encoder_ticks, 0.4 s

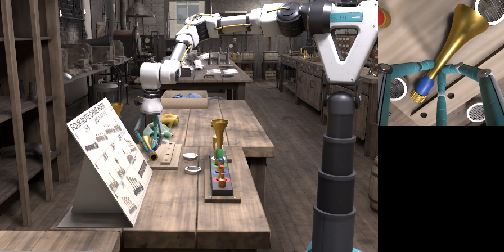R joints 39 88 -68 100 80 -66 -123, 374 -632 39, -5 -5 -100, -74 67 0, 9, tips 0 -19 199, 3 5 199, -5 4 198. Torso joints 484. Base. Camera 1663 237 471, -86 -47 -22, -48 88 -1
2497,3051,1278,3183,2960,1300,645,9,0,-19,199,3,5,199,-5,4,198,484,0,0,2048

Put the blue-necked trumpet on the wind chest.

2530,3094,1321,3231,2994,1229,644,16,0,3,192,-17,-14,187,15,-11,188,484,0,0,2048
